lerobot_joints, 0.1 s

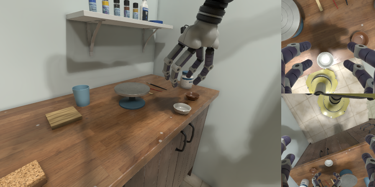R joints 130 23 -75 114 137 -100 5, 330 -70 389, 0 0 -100, -9 100 0, 202, tips 29 -117 235, 29 116 235, -29 116 235, -29 -116 235. L joints 115 8 -101 90 -82 83 -4, 713 -47 157, 30 5 -95, 10 -99 -2, 100, tips 29 65 235, 29 -60 235, -29 -60 235, -29 60 235. Torso joints 596. Camera 223 328 317, 87 -31 -38, -32 -95 3
{"right_j1.pos": 129.9, "right_j2.pos": 23.4, "right_j3.pos": -74.9, "right_j4.pos": 114.0, "right_j5.pos": 136.9, "right_j6.pos": -99.9, "right_j7.pos": 4.5, "right_grip.pos": 100, "right_thumb_x.pos": 29.5, "right_thumb_y.pos": -116.6, "right_thumb_z.pos": 234.6, "right_index_x.pos": 29.5, "right_index_y.pos": 116.4, "right_index_z.pos": 234.7, "right_middle_x.pos": -29.5, "right_middle_y.pos": 116.4, "right_middle_z.pos": 234.7, "right_ring_x.pos": -29.5, "right_ring_y.pos": -116.4, "right_ring_z.pos": 234.7, "left_j1.pos": 115.5, "left_j2.pos": 7.9, "left_j3.pos": -101.0, "left_j4.pos": 90.1, "left_j5.pos": -82.5, "left_j6.pos": 82.8, "left_j7.pos": -3.9, "left_grip.pos": 50, "left_thumb_x.pos": 29.5, "left_thumb_y.pos": 65.5, "left_thumb_z.pos": 235.0, "left_index_x.pos": 29.5, "left_index_y.pos": -60.1, "left_index_z.pos": 234.8, "left_middle_x.pos": -29.5, "left_middle_y.pos": -60.1, "left_middle_z.pos": 234.8, "left_ring_x.pos": -29.5, "left_ring_y.pos": 60.1, "left_ring_z.pos": 234.8, "t1.pos": 595.9}

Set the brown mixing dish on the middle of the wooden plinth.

{"right_j1.pos": 129.9, "right_j2.pos": 23.6, "right_j3.pos": -74.8, "right_j4.pos": 114.1, "right_j5.pos": 136.8, "right_j6.pos": -99.7, "right_j7.pos": 4.5, "right_grip.pos": 100, "right_thumb_x.pos": 29.5, "right_thumb_y.pos": -116.6, "right_thumb_z.pos": 234.7, "right_index_x.pos": 29.5, "right_index_y.pos": 116.3, "right_index_z.pos": 234.7, "right_middle_x.pos": -29.5, "right_middle_y.pos": 116.3, "right_middle_z.pos": 234.7, "right_ring_x.pos": -29.5, "right_ring_y.pos": -116.3, "right_ring_z.pos": 234.7, "left_j1.pos": 114.1, "left_j2.pos": 2.7, "left_j3.pos": -102.4, "left_j4.pos": 85.2, "left_j5.pos": -87.2, "left_j6.pos": 80.1, "left_j7.pos": -3.0, "left_grip.pos": 45, "left_thumb_x.pos": 29.5, "left_thumb_y.pos": 59.5, "left_thumb_z.pos": 234.0, "left_index_x.pos": 29.5, "left_index_y.pos": -48.1, "left_index_z.pos": 232.8, "left_middle_x.pos": -29.5, "left_middle_y.pos": -48.1, "left_middle_z.pos": 232.8, "left_ring_x.pos": -29.5, "left_ring_y.pos": 48.1, "left_ring_z.pos": 232.8, "t1.pos": 596.0}
